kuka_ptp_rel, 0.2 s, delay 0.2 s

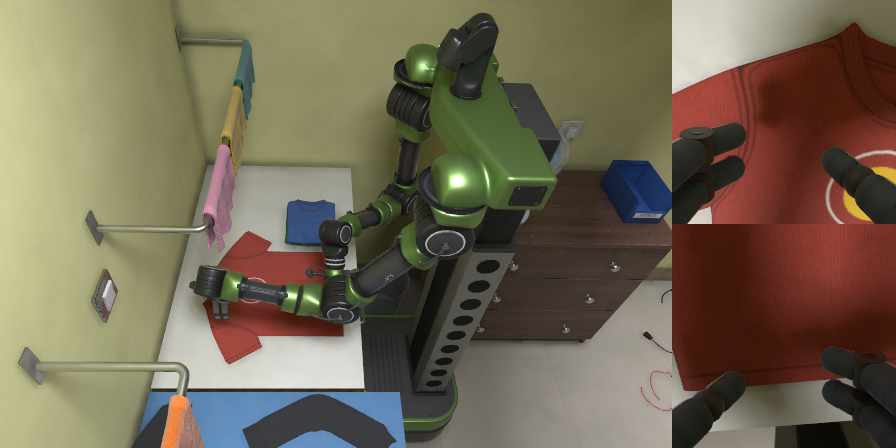R joints -46 -11 121 27 -81 139, 291 66 847, 0 0 -100, 0 -100 0, 47, tips 0 -33 146, 12 31 147, -12 31 147. L joints -5 26 76 40 -95 102, 618 100 845, -1 0 -100, 0 -100 0, 48, tips 0 33 146, 12 -32 147, -12 -32 147. Torso joints 619. Base. Camera 355 887 2075, -5 -68 -73, -100 2 5

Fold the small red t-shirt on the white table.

R: PTP_REL {A1 -0.88, A2 0.32, A3 -0.80, A4 -0.41, A5 0.80, A6 0.55}
R: GRIP(47.8)
L: PTP_REL {A1 -0.22, A2 2.16, A3 -3.95, A4 -0.04, A5 1.52, A6 -0.97}
L: GRIP(48.2)
